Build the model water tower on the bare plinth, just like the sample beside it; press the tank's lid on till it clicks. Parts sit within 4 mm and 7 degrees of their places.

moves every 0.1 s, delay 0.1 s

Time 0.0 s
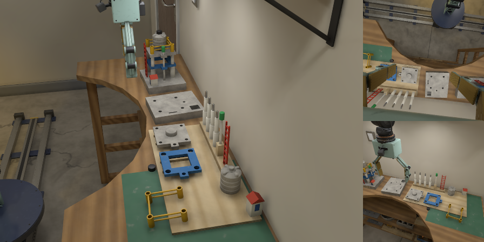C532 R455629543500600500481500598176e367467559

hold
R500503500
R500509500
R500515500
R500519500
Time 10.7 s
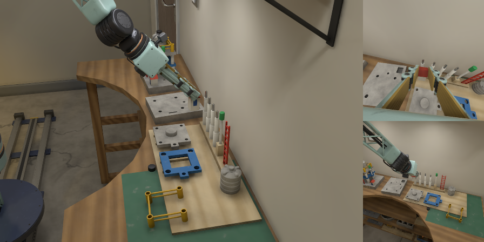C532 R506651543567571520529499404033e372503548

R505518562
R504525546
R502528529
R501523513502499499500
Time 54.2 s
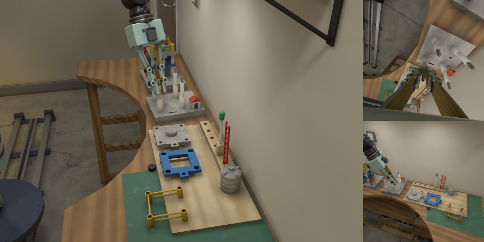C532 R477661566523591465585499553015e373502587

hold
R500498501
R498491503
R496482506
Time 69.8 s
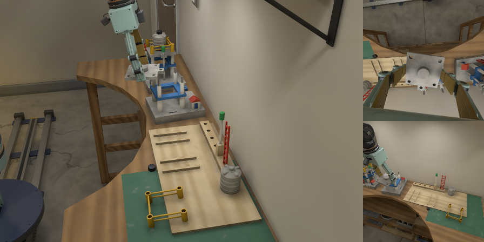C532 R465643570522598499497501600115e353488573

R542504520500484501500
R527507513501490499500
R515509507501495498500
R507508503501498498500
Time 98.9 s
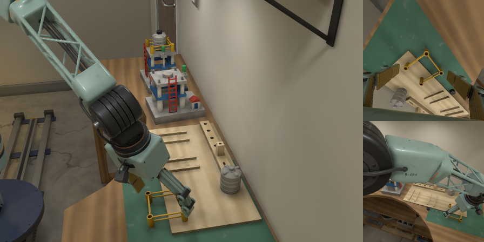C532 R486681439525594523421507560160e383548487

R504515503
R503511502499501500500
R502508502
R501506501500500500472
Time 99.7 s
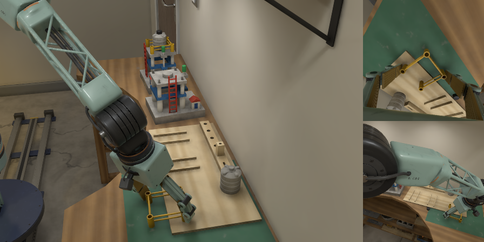C532 R487688441525594522421507561144e386551487

hold
R500499500
R500494502
R499488506499500500500
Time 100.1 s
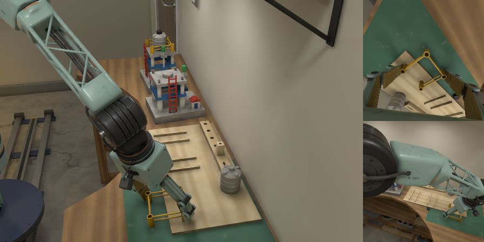C532 R488688441525594522421507561143e386551487

R496481520498501502500
R494477536496502504500
R492474550495502505500
R491473558495502506500
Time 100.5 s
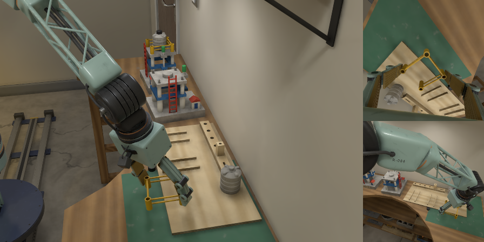C532 R486679452524595518422508562143e384541494

R491474561496505506500
R491474562497508506500
R492474562498512506500
R492474563500517506500
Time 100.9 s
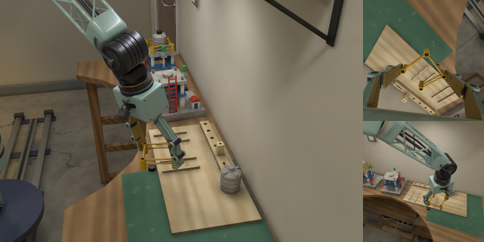C532 R481668478520598508429508570143e380521516

R492475563501521505500
R492475562501523504500
R493476559502525504500
R494477558503526504500
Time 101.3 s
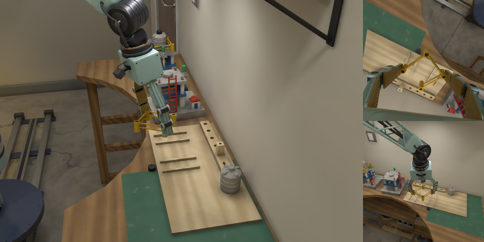C532 R478657505517599501456507589143e374508536

R496477558503526503500
R497477559503526502500
R500478561503526501500
R504479564503525500500
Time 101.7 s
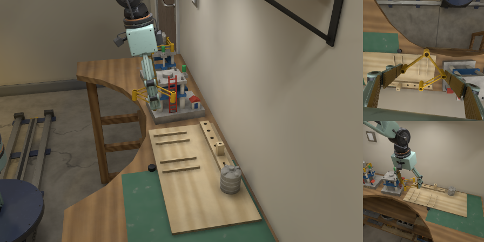C532 R476647531515599497495503600143e368499553

R508481565503522498500
R511483564502520496500
R514488563501518495500
R516493562500516494500
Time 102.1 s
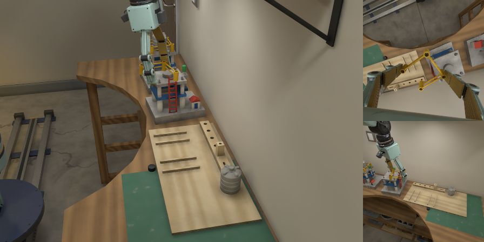C532 R479639559518598493529501596143e364495569

R515502551500513495500
R511512537500509496500
R506517520501504497500
R502515508501501498500
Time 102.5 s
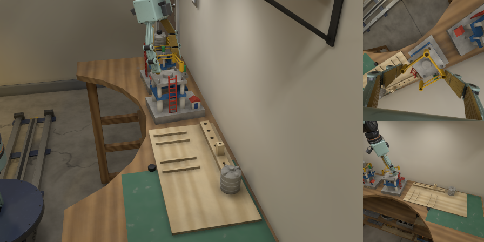C532 R485642578522597487546501589143e366496582

R500509501
R500506500
R500503499
hold
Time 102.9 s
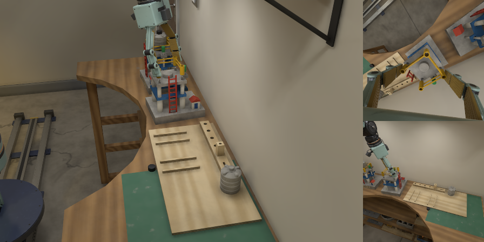C532 R485645580523597488546500589143e368497583

R500501500
hold
hold
hold
hold
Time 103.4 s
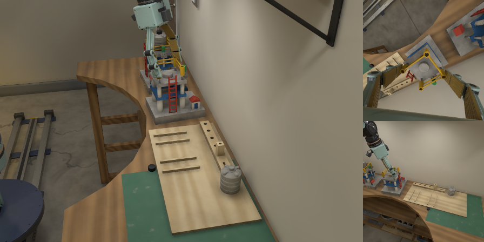C532 R485646580523597488546500589143e368498583

hold
R500501500
R499503500500500499500
R499505500
R500505500
R501505500
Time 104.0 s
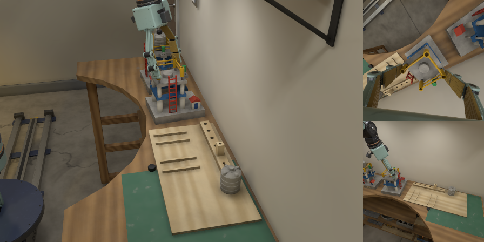C532 R485647580524596488546499589143e368498583

R500505500
R500505500
R500506500
R500505500
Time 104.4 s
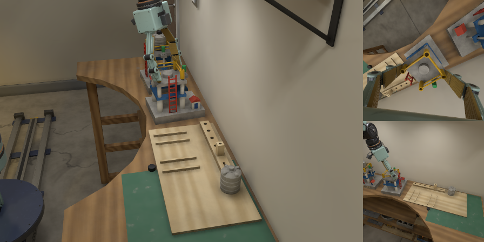C532 R485650580524596488546500589143e369499583

R500503500
hold
hold
R500501500500500500510
hold
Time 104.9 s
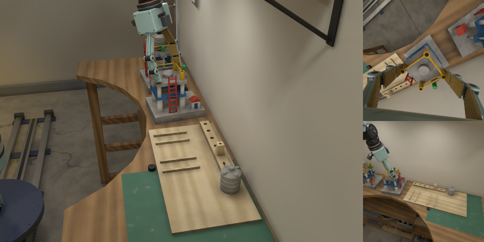C532 R485651580524596488546500589143e370499583

hold
hold
R499498500
R498491501
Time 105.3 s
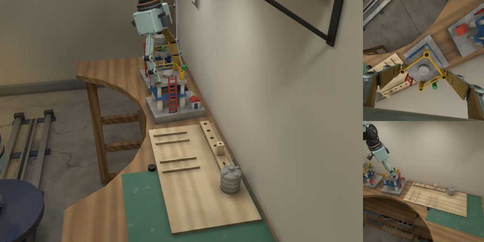C532 R485651580524596488546500589153e370499583

R497482500
R498471494500499500500
R501466486500498500500
R507473472501496501500
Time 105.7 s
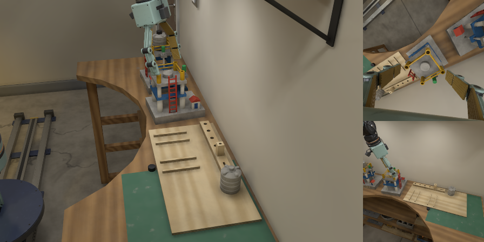C532 R484641578524596488545500589153e366496582

R515488459501494501500
R522502446500493500500
R524511441499492499460
R526517439499491499460
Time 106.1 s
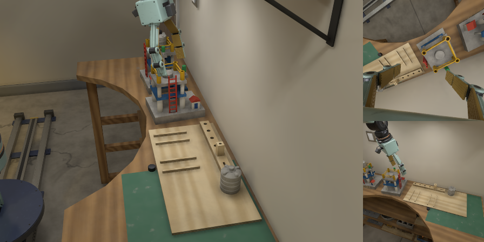C532 R491637559524597491536499593153e367496573

R527517439499490498460
R527518439499490497460
R526519439499489497460
R527520439498489496462
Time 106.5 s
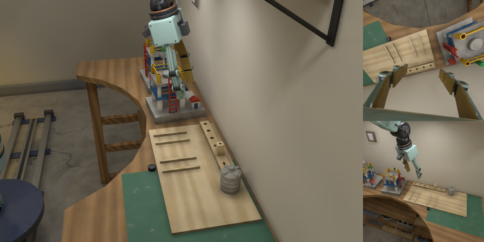C532 R503644533526596496521499598106e377505558

R527520440498489496500
R526519439498489495500
R524518438499490495500
R521516437499490494500
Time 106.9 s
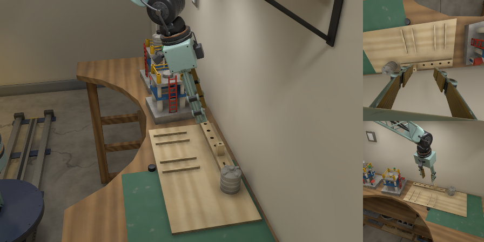C532 R513652510529596499506499600075e387518541

R520515436499490493500
R517512435499491493500
R516510436499492493500
R514511444499493493500
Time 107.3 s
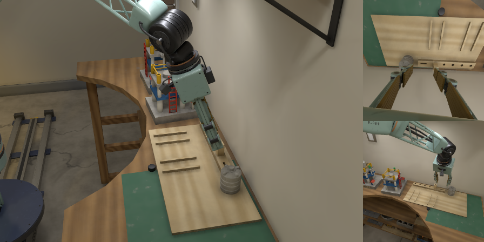C532 R522658479535593505488499599075e393532523

R512511455499495494500
R510511472499497496500
R507509485499499497500
R505508495
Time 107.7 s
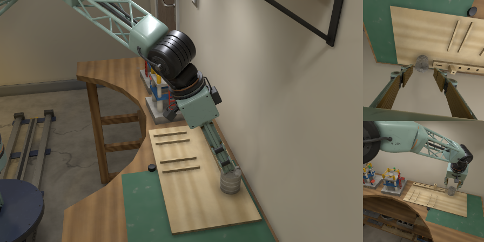C532 R527662462540591509481499598075e396544509

R503505499
R502503501
R501502500
hold
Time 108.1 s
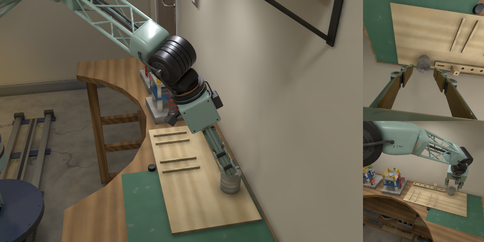C532 R528664461541591508481500598075e397546508

hold
hold
R505510501
R509520502
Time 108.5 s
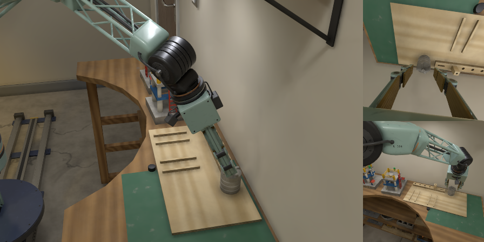C532 R528664461541591508481500598075e397546508

R511525502
R509520502500500499500
R507513501
R504509501500500499472
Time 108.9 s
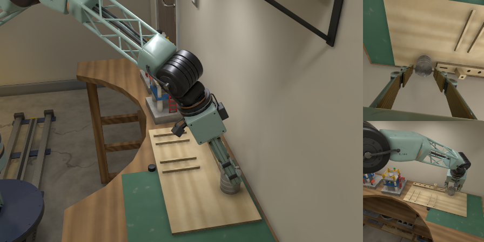C532 R532674462541591508481500598075e401553508

R502503500
hold
hold
hold
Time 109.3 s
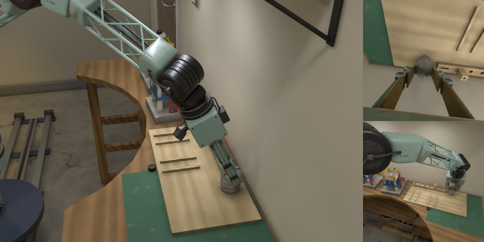C532 R533675462542591508481500598058e402555508

hold
R499499500
R499493501
R498484503
R494472512
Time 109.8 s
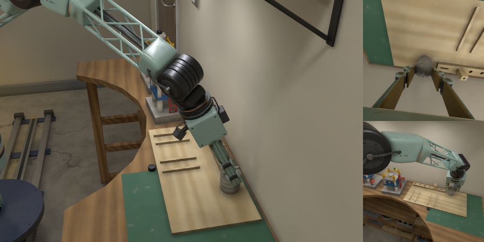C532 R533675462542590508481500598057e401554508

R487465523500499501500
R480466535
R475472544500498502500
R472477552500498503500
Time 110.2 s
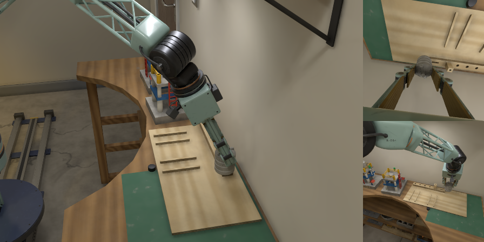C532 R528662471543590508481501598057e395539515

R470477554500498504500
R470477554501497504500
R470477554501496503500
R470477554502496503500
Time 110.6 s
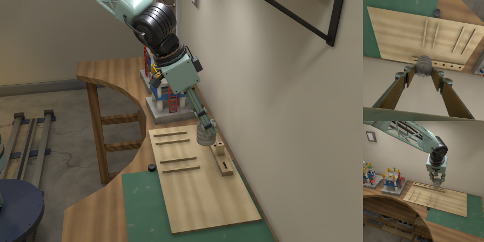C532 R515652494541591507478502598057e384520529

R470476553501496503500
R470476553501496503500
R471476554502496503500
R473475555502496503500
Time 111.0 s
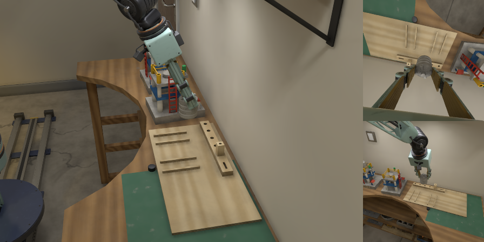C532 R502642517540591509474502597057e372504543

R476476556501496502500
R479478557501497501500
R482479559502497501500
R487480561502498501500
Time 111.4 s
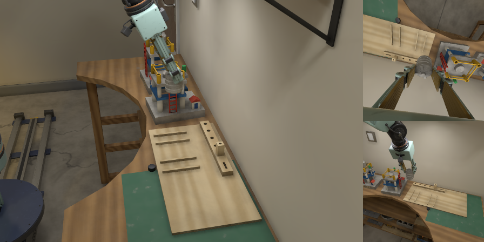C532 R490632542539592510470502595057e359493556

R491483562502498500500
R493491559502499499500
R495501552
R497512537
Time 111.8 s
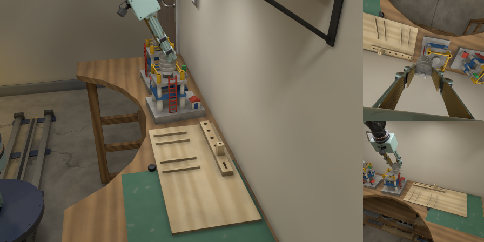C532 R485625568540591512469502595057e351487568

R499519522502499500500
R500518510
R500513503
R500507500
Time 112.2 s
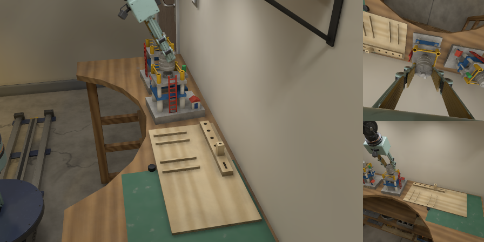C532 R484632580540591513468500595057e353488573

R501504499
hold
R500500500
hold
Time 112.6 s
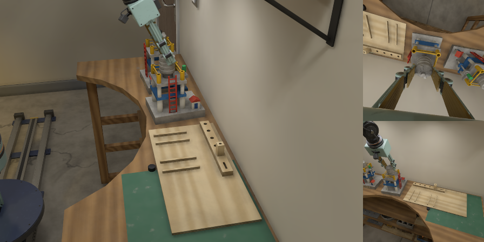C532 R484634579540591514468500595057e354489572

R500500500
hold
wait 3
R500500500
R500501500499500500500
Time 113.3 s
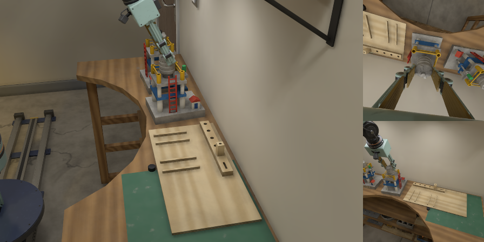C532 R484634580540591514468500595057e354489572

R501503500
R500504500
R500505500
R499505500
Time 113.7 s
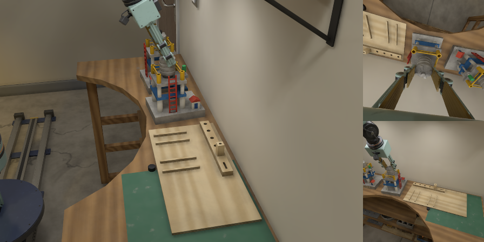C532 R485636580540591513468501595057e355490573

R500505500
R500505500
R500505500
hold
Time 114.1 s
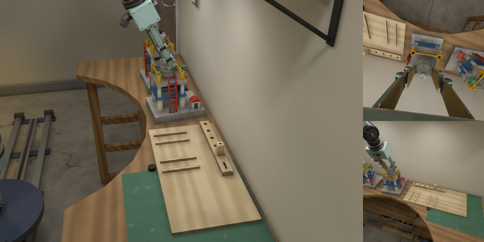C532 R484639580540591513468501595057e357490573

R499501500
hold
hold
R500501500500500500511
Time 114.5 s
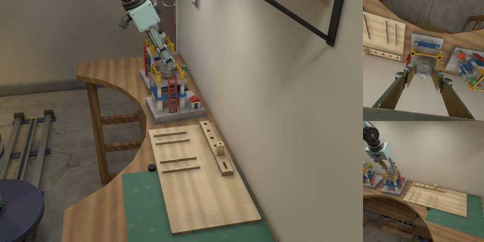C532 R484639579540591513468501595057e357490573

hold
hold
hold
hold
hold
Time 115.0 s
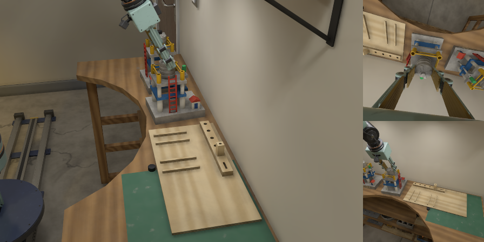C532 R484639579540591513468500595057e357490572

hold
hold
R499496500
R497489499
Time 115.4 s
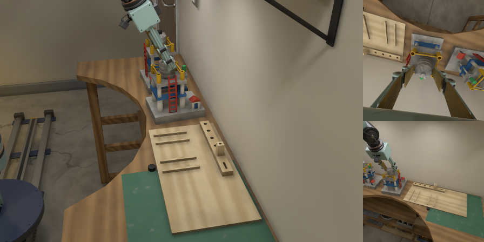C532 R484639580540591513468501595069e357491573

R491480495
R483471489
R476473481
R470488473500500501500
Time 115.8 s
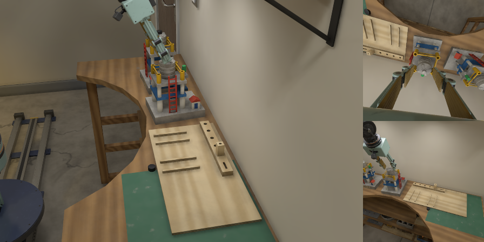C532 R479629576541590513468501595069e350487572

R467507465
R466522457500501501500
R471531451499502501472
R479533446499502501500
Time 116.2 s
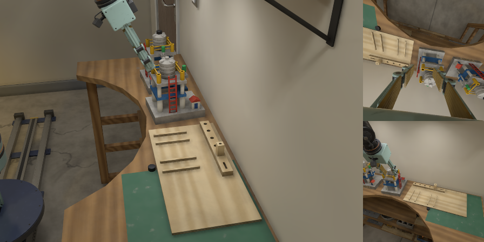C532 R465634560541590513469500595069e340482566

R488531442500502501500
R498529439500503501500
R504528439499504501500
R508528439499505499500
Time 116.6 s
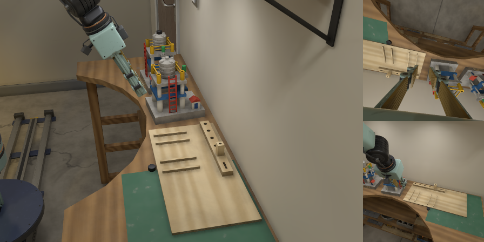C532 R461647534541590513472499596041e346486553

R510530440499505497500
R509534442499504496500
R508536446499504495500
R507538451500504493500
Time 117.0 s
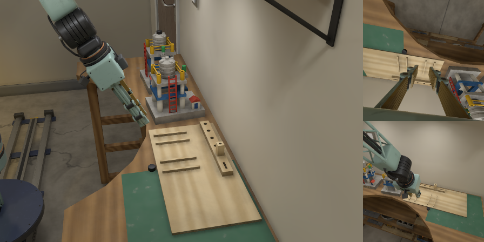C532 R465658512545589512476499597041e356496536

R506537456500503493500
R506534462499502493500
R507530470499502494500
R507523480499502496500
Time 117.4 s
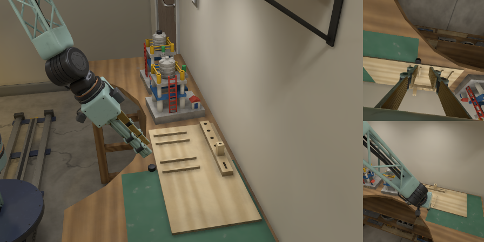C532 R468676491554584512479499598041e364507519

R506515489
R504507496499501499500
R504504500499501499500
R503502501
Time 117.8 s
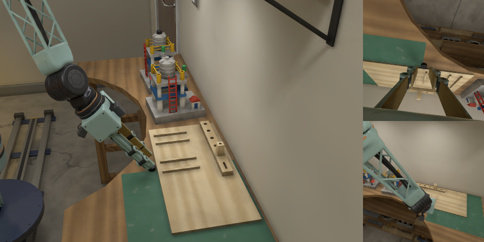C532 R470682486556582512481499598041e368514513

R502502501
hold
hold
hold
R504505501
